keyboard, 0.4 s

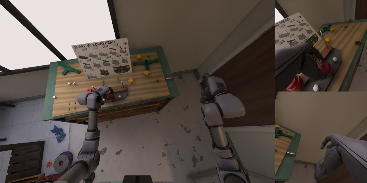R 380 542 251, 7 94 34, 19 -34 92, 31, tips 15 15 109, 24 78 110, 5 43 74, -11 40 66, -27 38 59. L -213 756 261, 21 98 -5, -32 3 -95, 37, tips 15 -19 124, 23 -70 125, 5 -72 126, -12 -43 55, -28 -40 51. Base. Head 0 69. Camera 853, 0 93 36, 100 0 0

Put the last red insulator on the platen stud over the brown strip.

R> x1 L> a43 r62 w13 z14 thumb 0 6 0 index 1 -9 0 middle 0 -8 0 ring 0 2 6 little 1 2 5
